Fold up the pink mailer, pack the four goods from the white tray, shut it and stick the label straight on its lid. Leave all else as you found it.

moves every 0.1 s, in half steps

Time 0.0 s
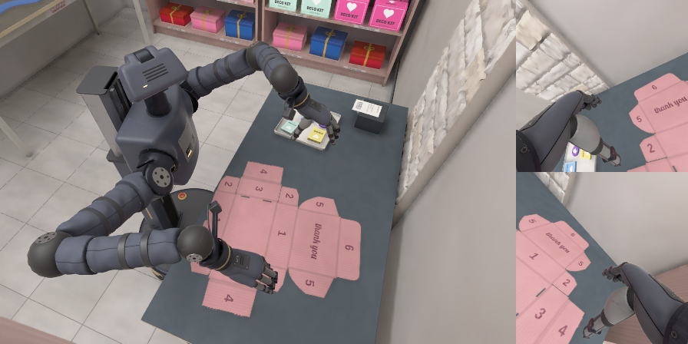C554 R499695318500600500600500490096t515488623i521606624m504606625r487607622l472604602e396659315 L546670410500600500400500510096t515512623i521394624m504394625r487393622l472396602e505650487

hold
B496500497
B486500490
B472500480
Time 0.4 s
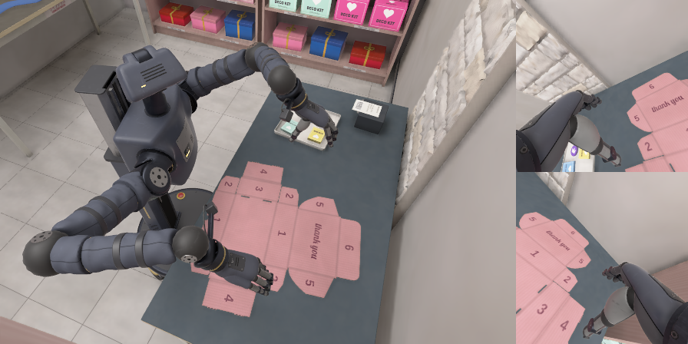C554 R494696317499600500599501489096t515488623i521606624m504606625r487607622l472604602e392659315 L543670408499600500401499511096t515512623i521394624m504394625r487393622l472396602e503650486

R490496500 B459501471
B449502463
L492496499 B443502459
R497498500 B440502459
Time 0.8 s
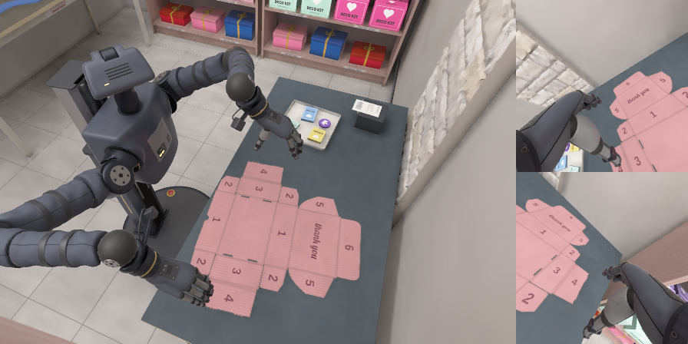C554 R455696311500600500597500477096t515488623i521606624m504606625r487607622l472604602e358659321 L514670397500600500403500523096t515512623i521394624m504394625r487393622l472396602e486650479

B440502459
B444502460
B451502466
B462501474
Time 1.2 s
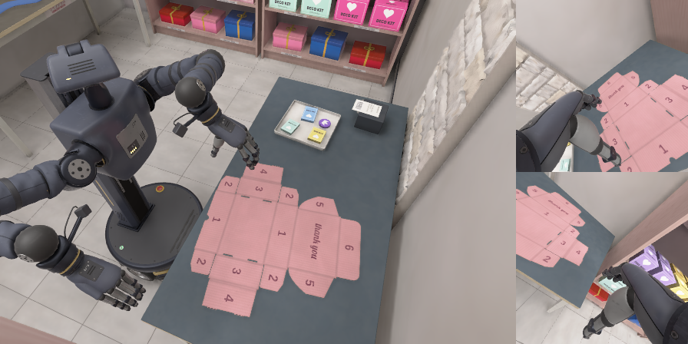C554 R416695311501600500594499466096t515488623i521606624m504606625r487607622l472604602e319659333 L484669389500600500406500534096t515512623i521394624m504394625r487393622l472396602e466650474

R507502503 B475501483
R511502502 L511504502 B488500492
hold
hold
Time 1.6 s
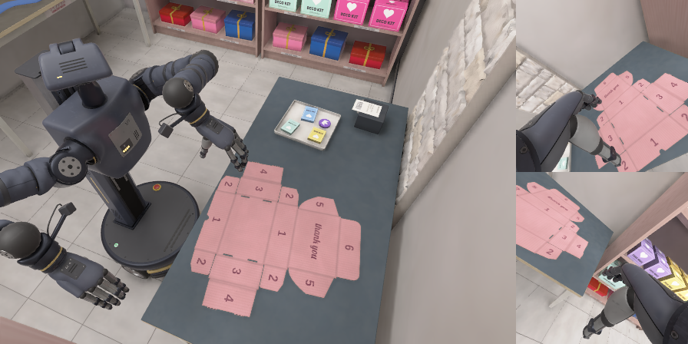C554 R410695312500600500593500464096t515488623i521606624m504606625r487607622l472604602e309659336 L479670389500600500407500536096t515512623i521394624m504394625r487393622l472396602e460650473

hold
hold
hold
hold
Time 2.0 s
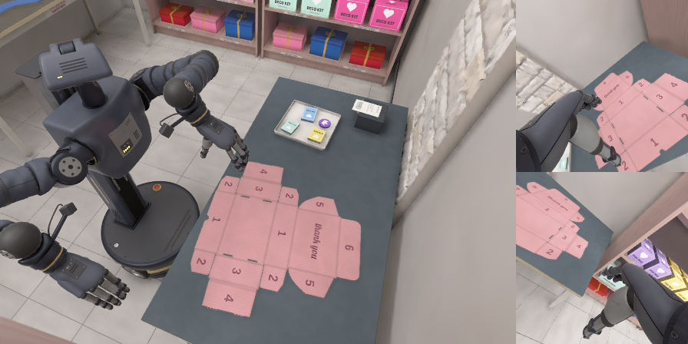C554 R410695312500600500593500464096t515488623i521606624m504606625r487607622l472604602e310659336 L479669389500600500407500536096t515512623i521394624m504394625r487393622l472396602e460650473

hold
R500498500 L500498500
R498488501e500488500 L498488501e500488500
R500474500e500474500 L498474501e500474500
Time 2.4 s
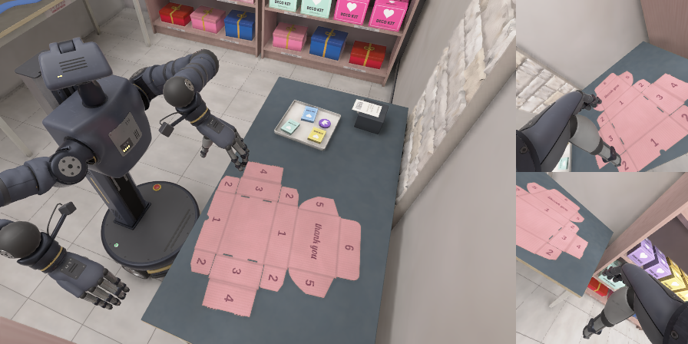C554 R410693312500600500593500464096t515488623i521606624m504606625r487607622l472604602e310658336 L479668388500600500407500536096t515512623i521394624m504394625r487393622l472396602e460649473

R500460500e500462500 L501462502e500462500
R501452502e502458499 L501452502e499456498
R501446502e502456499 L500446500e496452498
R500452500e500456500 L500452500e496456498
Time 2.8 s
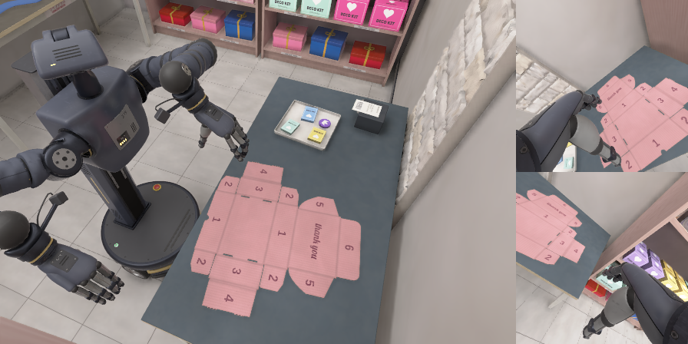C554 R410683312500600500593500464096t515488623i521606624m504606625r487607622l472604602e310649336 L479657389500600500407500536096t515512623i521394624m504394625r487393622l472396602e460640473

R499460498e500460500 L500458500e500460500
R500462500e500460500 L500462500e500460500
R500462500e500460500 L500462500e500460500
R498460501e500460500 L498460501e500462500
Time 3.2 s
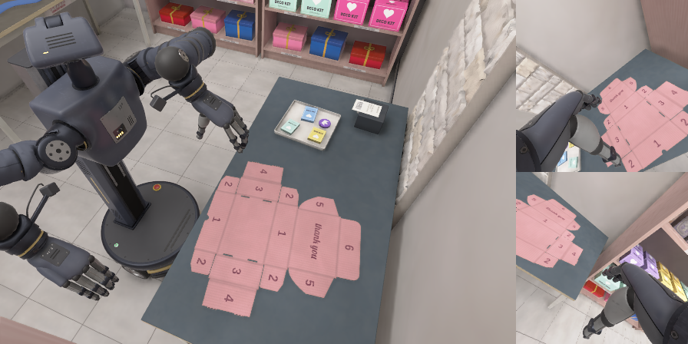C554 R410674311500600500593500464096t515488623i521606624m504606625r487607622l472604602e310640336 L479648388500600500407500536096t515512623i521394624m504394625r487393622l472396602e460631473

R498460501e500460500 L498460501e500462500
R500462500e500462500 L500464500e501462502
R500462500e500462500 L500464500e501462502
R501468502e500462500 L501468502e504464502
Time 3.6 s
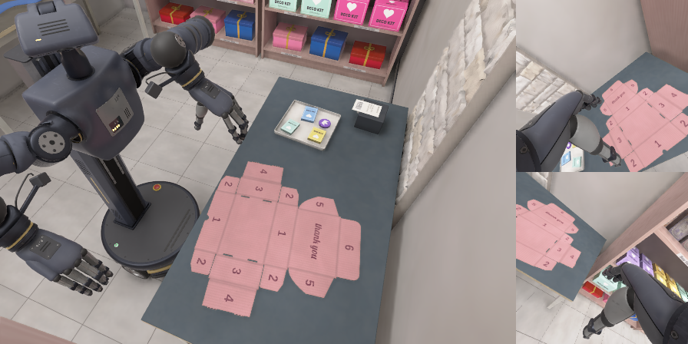C554 R410666312500600500593500464096t515488623i521606624m504606625r487607622l472604602e310632336 L479640388500600500407500536096t515512623i521394624m504394625r487393622l472396602e460622473

R501480502e498468501 L501478502e505472504
hold
L500500500
hold
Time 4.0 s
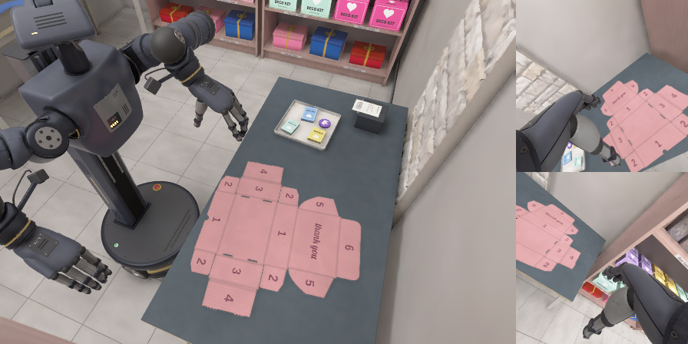C554 R410664312500600500593500464096t515488623i521606624m504606625r487607622l472604602e310628336 L479639389500600500407500536096t515512623i521394624m504394625r487393622l472396602e460619473

hold
hold
hold
R502500499
R505504494500498500500e503510490
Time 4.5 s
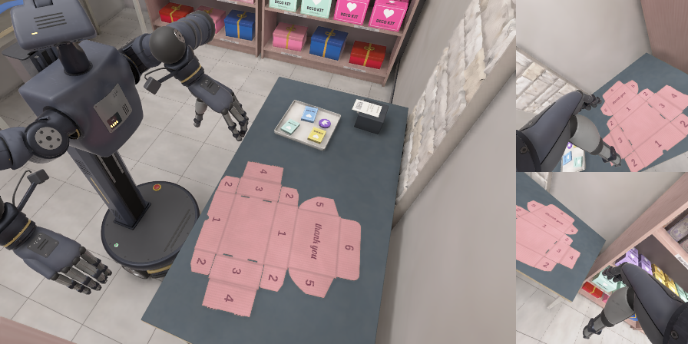C554 R410664311500600500593500464096t515488623i521606624m504606625r487607622l472604602e310628336 L479638389500600500407500536096t515512623i521394624m504394625r487393622l472396602e460619473

R510508490499498498500e507522483
R514512485499496498500e512530476
R519514482499496498500e517536473
R525518480496496498500e524544468
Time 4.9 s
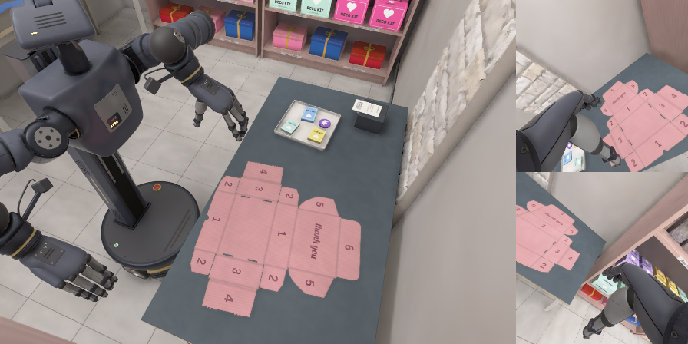C554 R414667308501600499594498467096t515488623i521606624m504606625r487607622l472604602e312634331 L479638389500600500407500536096t515512623i521394624m504394625r487393622l472396602e460619473

R531524478496494498500e530554463
R537528476496494498500e536560461
R541534475499494498500e542566462
R547538476498494497500e550572464
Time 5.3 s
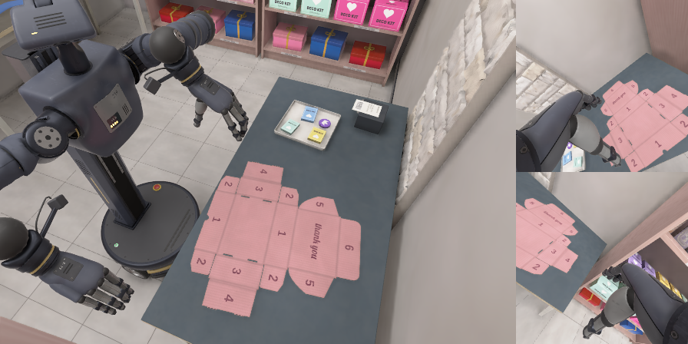C554 R422674302503600498596496472096t515488623i521606624m504606625r487607622l472604602e320647323 L479638389500600500407500536096t515512623i521394624m504394625r487393622l472396602e460619473

R554542479496494498500
R560544484497496500500
R565548488499496498500
R570552494499496498500
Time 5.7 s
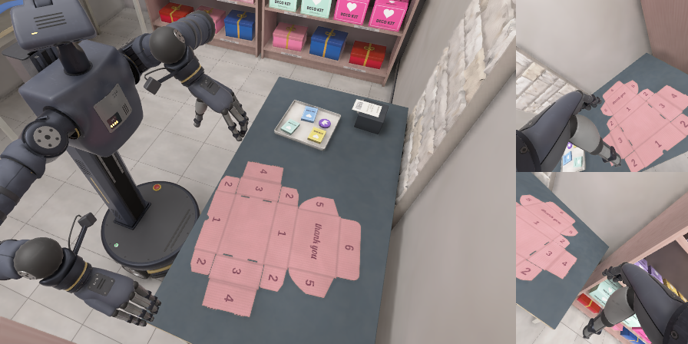C554 R436684299504600497597495475096t515488623i521606624m504606625r487607622l472604602e335664317 L479638389500600500407500536096t515512623i521394624m504394625r487393622l472396602e460619473

R573552502498496501500
R576552509500496503500e592578501
R577552518500496503500e593578509
R576552527500496503500e589570517
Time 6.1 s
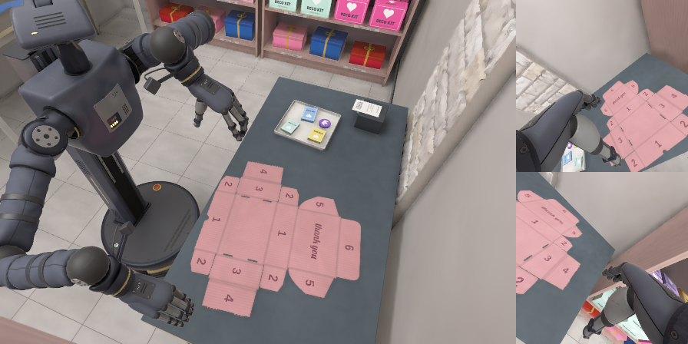C554 R450695301503600497597497478096t515488623i521606624m504606625r487607622l472604602e354681317 L479638388500600500407500536096t515512623i521394624m504394625r487393622l472396602e460619473

R575548535501496504500e588560523
R572544539501498504500e585554530
R569540544501498504500e581548533
R561536547501496504500e573542536
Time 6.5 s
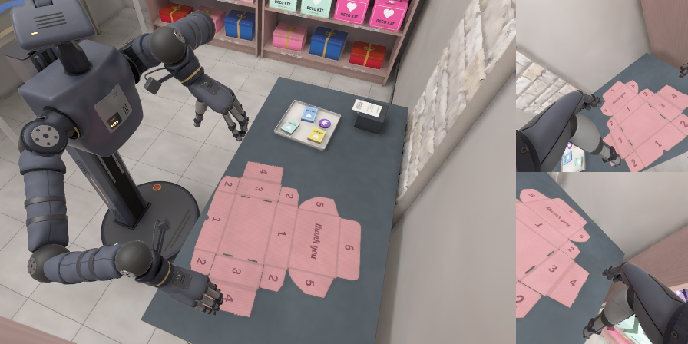C554 R468706311499600498598501480096t515488623i521606624m504606625r487607622l472604602e373693323 L479638389500600500407500536096t515512623i521394624m504394625r487393622l472396602e460619473

R555532549499496506500e566534536
R548526547499496506500e561528537
R542522544501496504500e553524536
R535518539501496504500e544516530
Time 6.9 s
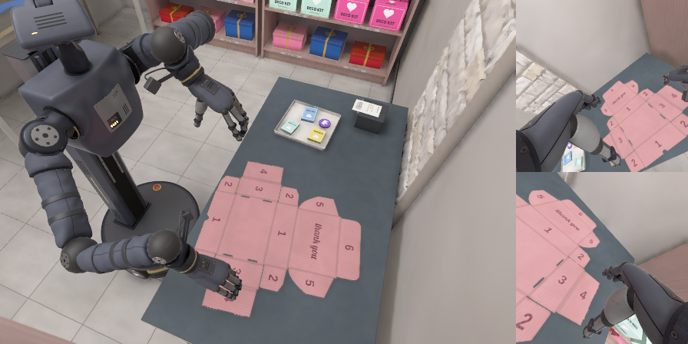C554 R478711320495600498598505483096t515488623i521606624m504606625r487607622l472604602e386700331 L479638389500600500407500536096t515512623i521394624m504394625r487393622l472396602e460619473

R529514533e535512524
R520508525500498503500e524510520
R512504516e517506513
R506502508
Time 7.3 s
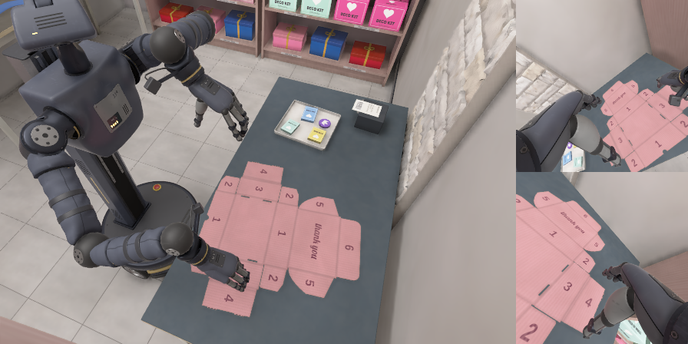C554 R482713325493600498599507485096t515488623i521606624m504606625r487607622l472604602e392702336 L479638389500600500407500536096t515512623i521394624m504394625r487393622l472396602e460619473

hold
hold
R508506497t500504501i500496501m500496500r500496500l500497502 L517536517
R516512496t500511501i500489501m500488500r500488500l500491504 L535574534501498502500
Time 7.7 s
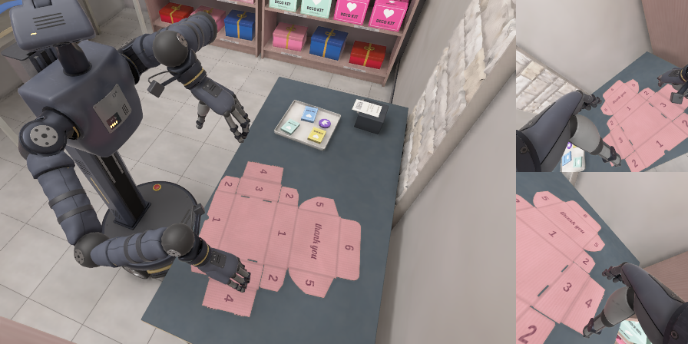C554 R482714325493600498599507485096t515489623i521605625m504605625r487606622l472604603e393702336 L480641390500600500407500536096t515512623i521394624m504394625r487393622l472396602e462621475

R524516495t500510503i500495502m500497501r500494500l500496502 L543590543
R524516495t500503500i500498500m500498500r500499500 L542588541501498502500
R521514492t500502500i500499500m500499500r500497500l500498501 L538586539501498502500e531542547
R519512492t500519501i500489501m500493500 L535584539501498502500
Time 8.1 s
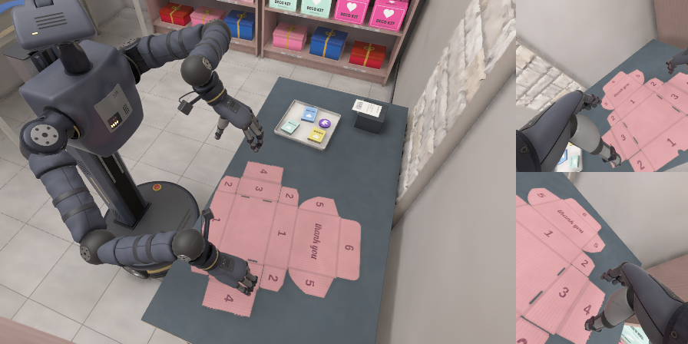C554 R488718323493600498599507485083t515498625i521594628m504598626r488597622l472598606e396701338 L490663400499600501406498534096t515512623i521394624m504394625r487393622l472396602e471631486

R520514493t500501499i500505498m500498499r500498500l500503499 L536584540502498503500
R521516495t500497500i500503498r500499500l501500500 L541586540502498503500
R520516493t500511500i500503500m500496500l501498501 L541586540501498502500
R517518493t500497499i500509497m500498500l501500500 L539586541501498502500e513540542
